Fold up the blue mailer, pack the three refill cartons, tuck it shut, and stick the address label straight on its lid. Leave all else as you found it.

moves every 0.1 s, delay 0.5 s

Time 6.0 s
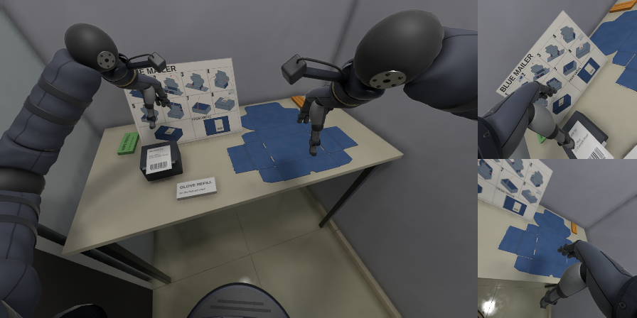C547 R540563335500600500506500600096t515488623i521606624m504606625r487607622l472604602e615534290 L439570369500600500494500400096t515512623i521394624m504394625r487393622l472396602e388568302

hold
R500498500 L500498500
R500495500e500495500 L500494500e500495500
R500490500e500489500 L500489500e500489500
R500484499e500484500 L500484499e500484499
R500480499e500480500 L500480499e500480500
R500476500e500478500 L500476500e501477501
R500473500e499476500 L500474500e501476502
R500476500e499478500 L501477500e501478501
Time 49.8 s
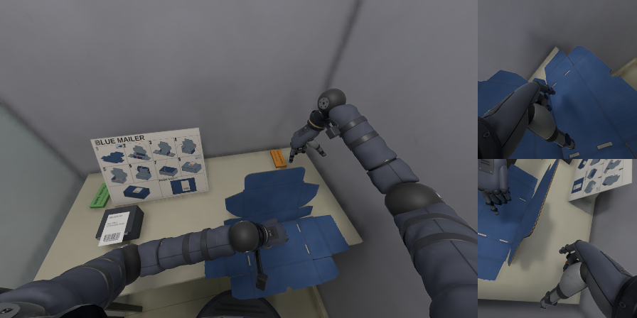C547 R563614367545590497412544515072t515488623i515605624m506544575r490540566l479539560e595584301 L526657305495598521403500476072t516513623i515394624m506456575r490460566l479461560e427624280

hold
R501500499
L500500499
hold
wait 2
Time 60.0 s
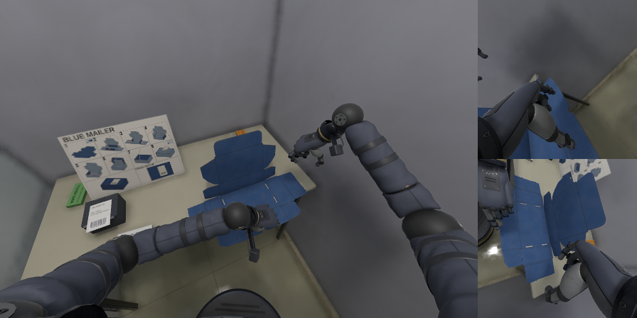C547 R561619359525597502412522541038t516509619i515580613m506544575r490540566l479539560e605595286 L521658320495599516404500471072t516513623i515394624m506456575r490460566l479461560e423620285

R487534474508512513500t500493498i499507498r500500501l500500501 L486507537498496499500
R482538477507510509500e478522450 L490513527
R479541479507508507500e471522455 L493518518499498500500
R479540480507507506500i500502500 L496520508
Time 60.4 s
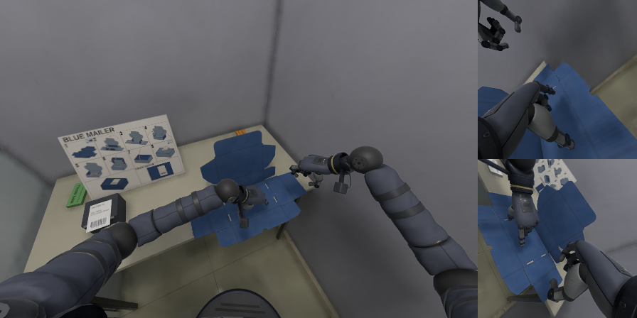C547 R557629346496599512423490563026t516519610i516575610m506544573r490540566l479539559e612607259 L513660340496599511406500465072t516513623i515394624m506456575r490460566l479461560e421615292

R481537482506507505500 L499518502
R485528486505505503500 L500515499
R490519491504503502500 L500511499
R495509496502502501500 L500507500
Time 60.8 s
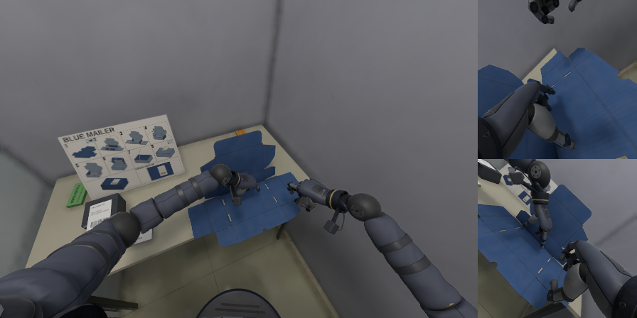C547 R551643335480595526440467573029t516517608i516577608m506544574r490540566l478539560e608616234 L508663356497600507408501460072t516513623i515394624m506456575r490460566l479461560e423611297

L500506500
Lt500498501
L499506500
Lt500497501
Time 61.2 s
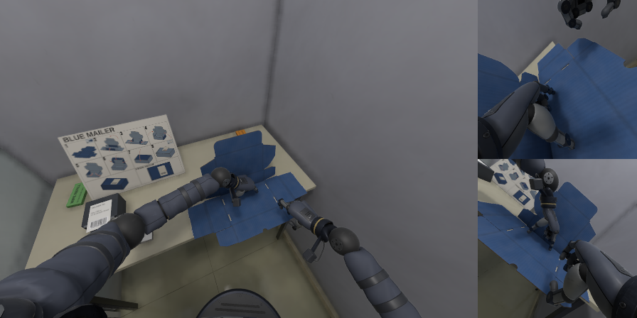C547 R543658328476590537450456575031t516515607i516579608m506544574r490540566l478539560e597622220 L507671358497600506409500458072t516513623i515394624m506456575r490460566l479461560e425613296

Lt500496501
Li501498499
hold
R501500502 Lt500495501
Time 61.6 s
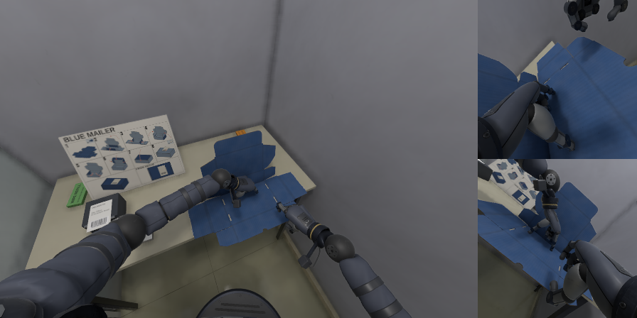C547 R542661327476589539452454575031t516515607i516579608m506544574r490540566l478539560e595622218 L507672358497600507409501458074t515514622i515395624m506456575r490460566l479461560e426613296

hold
R500501502
Lt500495501i500501500
Lt500495501i500503501
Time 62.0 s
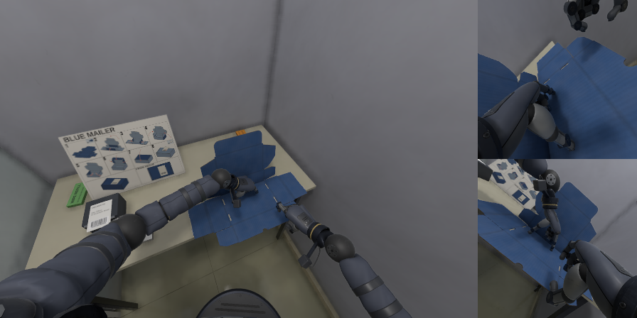C547 R542661327476589539452454575031t516515607i516579608m506544574r490540566l478539560e595622218 L507672358498600507409501458074t515514622i515395624m506456575r490460566l479461560e426613296

Lt500495501i500505502
Li501507503
Li501509503
Li501510503
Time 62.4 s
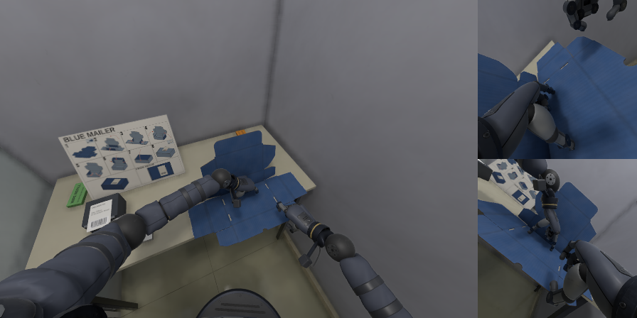C547 R542660328476589539452454575031t516515607i516579608m506544574r490540566l478539560e595622219 L507672358497600507409500458073t515513622i515394623m506456575r490460566l479461560e426613296

Li500510503
Li500510503
R502501502500499500500 L500507500i500510503
R504503505500498500500 L502507502500498500500i501510502
R507506509500497500500 L506507505499496500500i501508502
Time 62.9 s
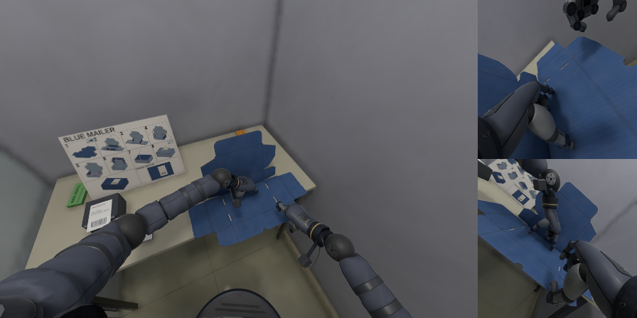C547 R542661328476589539452454575031t516515607i516579608m506544574r490540566l478539560e595623219 L507672358497600507409500458072t515513622i515395624m506456575r490460566l479461560e426613296

R511509513499496500500 L509507507499493501500
R514511515499494500500 L510508508499491502500i500502500
R515512517500493500500 L509508508499491502500
R516512516500494500500 L506508506499493501500
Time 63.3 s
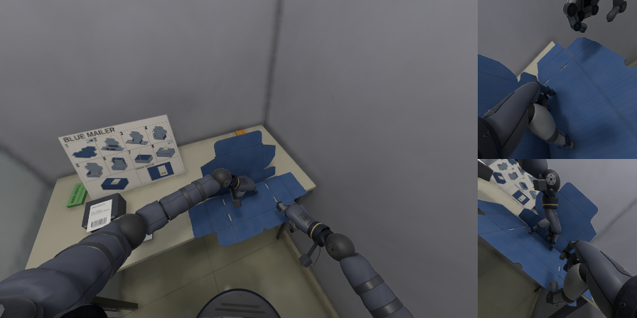C547 R542661328475589539451454574031t516515607i516579608m506544574r490540566l478539560e596622219 L508672359498600507409501458070t515512623i515399625m506456575r490460566l479461560e427613297

R516512515500494500500 L503508504499494501500t502498500i499502500
R512509513500495500500 L501508502499496502500t503498500
R507506509500497501500
R504503505500498501500 Lt504497501i499503501
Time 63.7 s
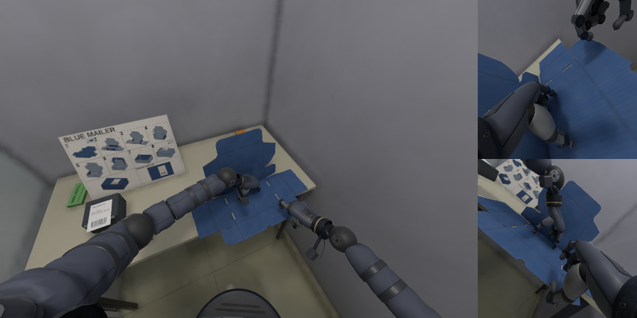C547 R547665333473589536446455571031t516515607i516579608m506544574r490540566l478539560e605617228 L512671362498600507414502449066t514510623i516402626m506456575r490460566l479461560e431614297

Lt505498501
Li499504501
Lt506498501
hold
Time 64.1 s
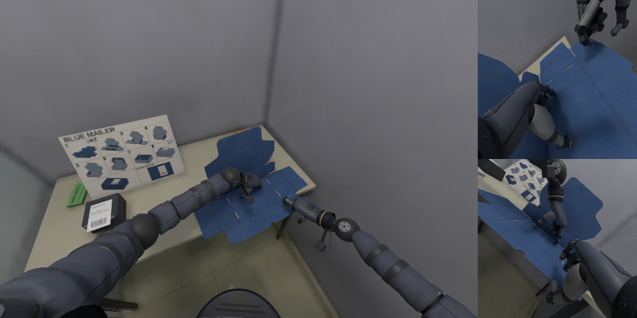C547 R553669339470589534440455566031t516515607i516579608m506544574r490540566l478539560e612612239 L514671363497600507417502444066t513510623i516402625m506456575r490460566l479461560e434614297

R500501501 Li500503500
Lt506499500
hold
Li500503501
Lt505498501i499505502
hold
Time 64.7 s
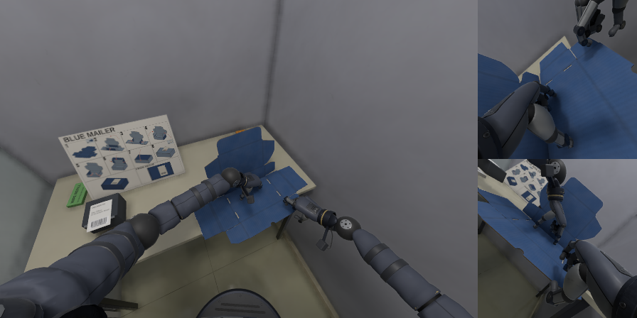C547 R553669339469589534440454565031t516515607i516579608m506544574r490540566l478539560e610614239 L514671363497600507417502444065t514510623i515403626m506456575r490460566l479461560e435614297

R499503501499501500500 L498509499498499502500i500504501
R498507500499502500500 L498510499497499503500i500502500
R496512499500503500500 L497510499497499504500t503499500i500500499
R494517499500504500500 Li500499500
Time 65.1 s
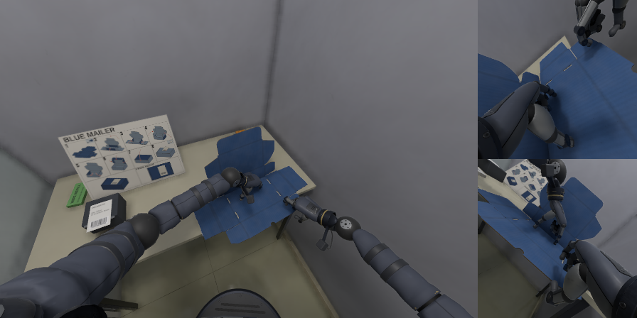C547 R553669339469589534440454565031t516515607i516579608m506544574r490540566l478539560e610614239 L514671363497600507417502444065t516510623i516402626m506456575r490460566l479461560e435614297

R492516504500504499500 Lt500500499i501500500
R491510511 L498511500498499503500t499499500
R491503516500501500500 L498510500i501501500
R491498517 Li501498499
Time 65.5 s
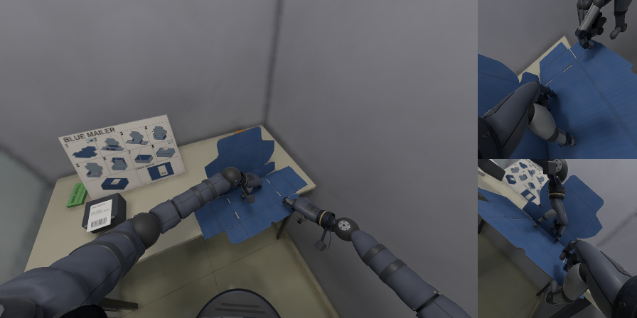C547 R553671339470589534441454567031t516515607i516579608m506544574r490540566l478539560e610614239 L515671364497600506417501444064t519509623i515403626m506456575r490460566l479461560e435614298

R493492514498500499500 Lt498498501i501496499
R496485509496500497500 Lt497498500i501494498
R496480508494500495500 Li502493498
R494478510492500494500 Lt496499500i502492498
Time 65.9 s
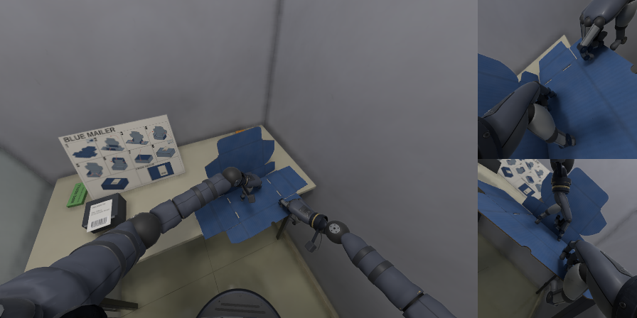C547 R549676342472589536444455569031t516515607i516579608m506544574r490540566l478539560e606617240 L515672364496600506417500444064t519509623i515403626m506456575r490460566l479461560e435614298

R493479513491500494500 Li502491497
R492481516491500493500 Lt496499500i503491497
R490484519492501493500 Li503491497
R489487521492501494500t500503499 Li504491497
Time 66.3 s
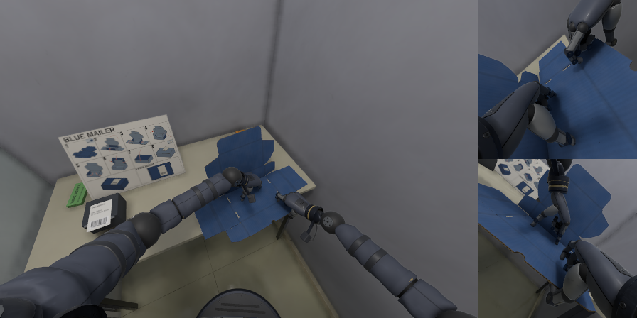C547 R546672346475591532442459571033t516514608i516579608m506544574r490540566l478539560e607616246 L514671363495600506418500443064t518508623i514402626m506456575r490460566l479461560e435614298

R488491522493500495500t499503499 Li504491497
R487495522495500496500t499503498
R487499521496500497500t499503498
R487502521
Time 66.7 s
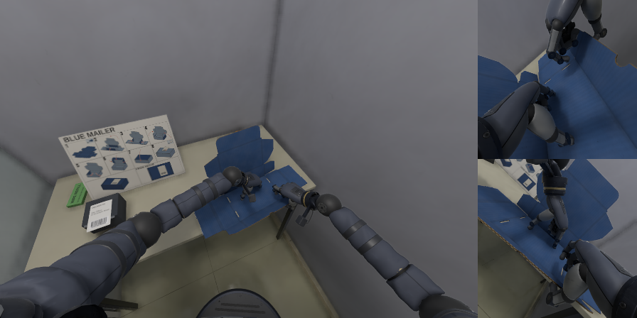C547 R544664351484597521439474575033t516513608i516579608m506544574r490540566l478539560e604617253 L514671364494600505418498443065t517507623i514398625m506456575r490460566l479461560e436613298

R488506520 Lt501500500
R489509519
R490512516 Lt503500500i503499500
R492513512 Li503500500
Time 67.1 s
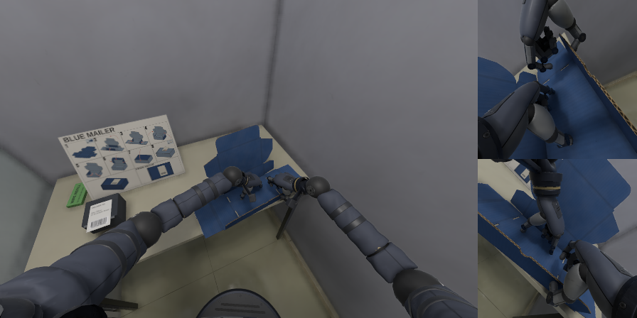C547 R539661359491599512438485577032t516515608i516579608m506544574r490540566l478539560e598617264 L514672364494600505418498443067t514506623i515393623m506456575r490460566l479461560e436613298

R495512508 Lt504500500i503501500
R496512507 Li503502501
R497512506t500500501 Lt505500501i503503502
R497513505 Li502504502
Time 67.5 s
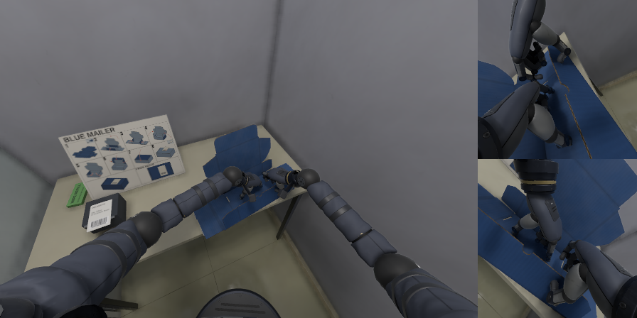C547 R535663367492599511438486577031t516516607i516579608m506544574r490540566l478539560e591617273 L514672364493600505418497443068t513507623i515391622m506456575r490460566l479461560e436613298

R498513503t500499501 Lt506500501i502505502
R498512502t499499501 Lt507500500i502505502
Rt499498501 Li502505502
R499511501 Li502506502
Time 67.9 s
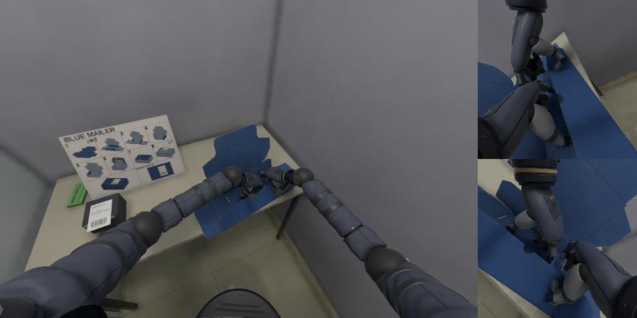C547 R533666371492599511438486577030t516517607i516579608m506544574r490540566l478539560e587617277 L514672364493600505418497443069t513507623i516390622m506456575r490460566l479461560e436613299

Li502507502
R500511500 Li502508503
Li501510503
Rt499498502 Li501511504
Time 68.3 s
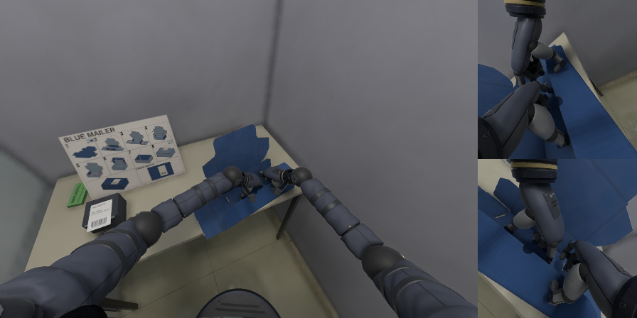C547 R533667372492599511438487577030t516516607i516579608m506544574r490540566l478539560e586617278 L514672364494600505418498443070t514508623i516391622m506456575r490460566l479461560e436613299

Li501513504
Lt504498501i501514504
hold
Li502514504
Li502514503
Lt503498500
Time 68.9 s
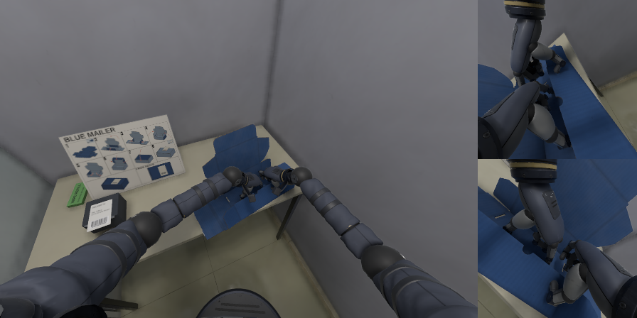C547 R533667372492599511438486577031t516515607i516579608m506544574r490540566l478539560e586617278 L514672364494600506418498443070t515509623i516393623m506456575r490460566l479461560e436613299

Li502513503
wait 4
Rt499498502
hold
hold
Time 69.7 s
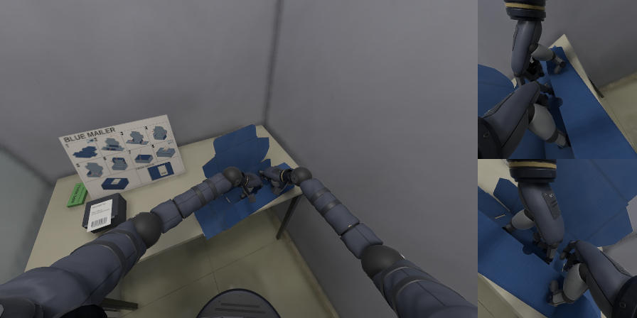C547 R532667372492599511438486577032t516515607i516579608m506544574r490540566l478539560e586617278 L514672364495600506418499443067t517509623i515397624m506456575r490460566l479461560e436614299

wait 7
Rt500498503 Lt501499501
Li501512503
hold
hold
Rt499497503
Lt501499500
hold
hold
hold
Rt500499502 Lt502499500i502511503
hold
Rt500500502
hold
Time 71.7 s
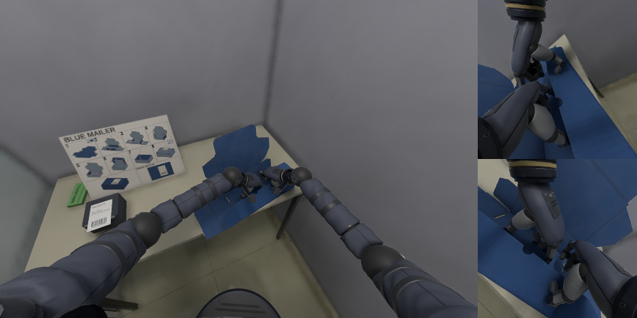C547 R533667372492599511438487577033t516514608i516579608m506544574r490540566l478539560e586617278 L514672364495600506418500443067t517509623i515397624m506456575r490460566l479461560e436614298

hold
Rt500500502
hold
R500510500500499501500t500501502
R500506500500498501500
R501498499500496501500
R504491495500495501500
R509488489500495501500t499502500
R512489483
R515493478501498502500
R515494477t499502499
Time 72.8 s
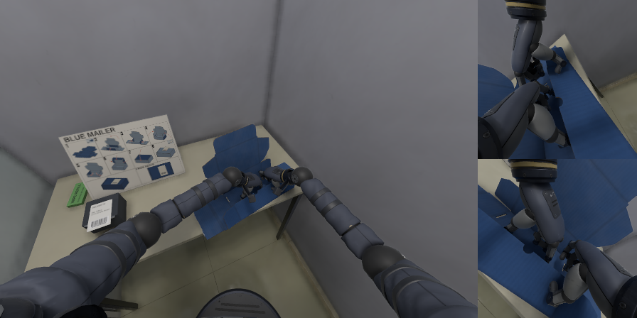C547 R533667371492599511437487576033t516514608i516579608m506544574r490540566l478539560e586617278 L514672364495600506418499443067t517509623i515398625m506456575r490460566l479461560e436614298

R514490480501499502500t500501499 L497509498499500502500
R511486485501500502500t501500499 L497509498499500501500
R507485490t501499499 L496508498499500500500
R503488494 L496508498500500500500
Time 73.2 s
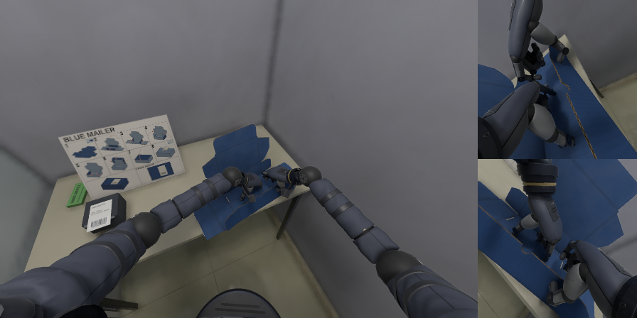C547 R537661365491599511433486573032t515515609i516579608m506544574r490540566l478539560e592616274 L514671364496600506418500443067t518509623i516398625m506456575r490460566l479461560e436614298

hold
R500500500 Lt500498500
R500501501 Li500506501
hold
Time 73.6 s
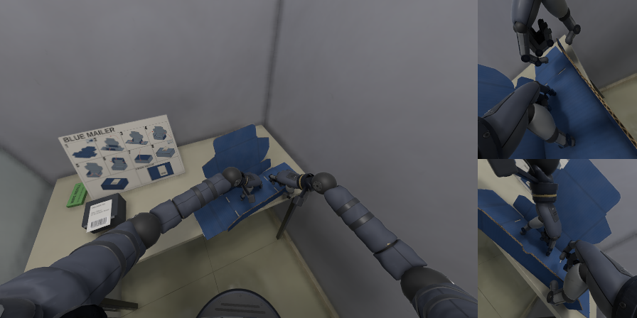C547 R542656357488598513433482572031t515516608i516579608m506544574r490540566l478539560e601615265 L514671364496600506417500444067t518509623i516399625m506456575r490460566l479461560e435614298

Li500505501
hold
hold
hold
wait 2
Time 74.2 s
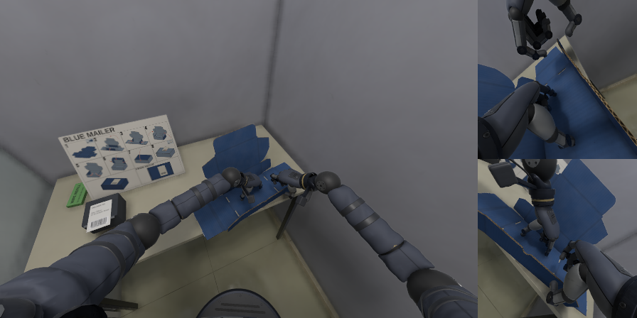C547 R543653356488598513433482572032t516515608i516579608m506544574r490540566l478539560e603614264 L514671363496600507417501444066t518509623i516401626m506456575r490460566l479461560e435614297

hold
Li500505501
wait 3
Rt500499501i500501501 Li500505501
Rt499494509i499509513 L499508497
R502500502t499490515i499509516 L501508496
R507498508500501501500t498490515i500507513 L503508494499501500500
R515494515501502503500t500493508i500504505 L505508492t503498500i501505501
R524490523502503505500t502497503 L505508492
R531488529502504506500 L504508493i502505501
R534487533502504507500 L501508495t503498501
R531488535502504507500t499500500
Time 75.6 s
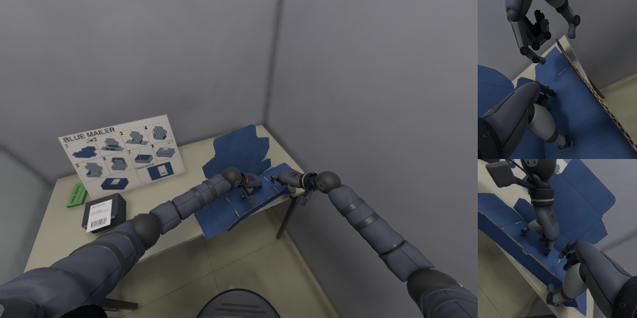C547 R543653356488598513433482572044t515507619i515589623m506544574r490540566l478539560e603614264 L515671363496600507417501444066t516509623i514401625m506456575r490460566l479461560e435614297

R519493535502504505500 L499508497i503506502
R506499533502503503500
R496503527 Li503506502
R493505519
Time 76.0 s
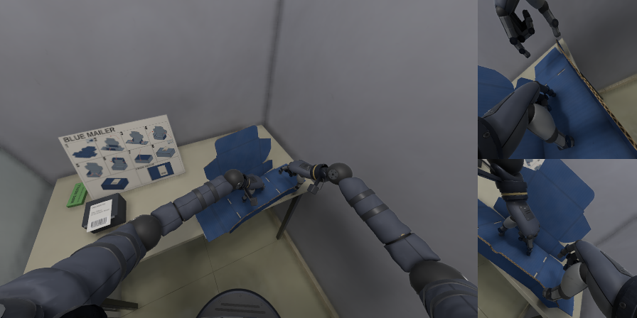C547 R554649367481597516438476575050t517503625i515591625m506544574r490540566l478539560e605611267 L517671361497600507417501444066t516509622i514401625m506456575r490460566l479461560e436615297

R495504509500500500500
Li502505501
hold
Li502504501
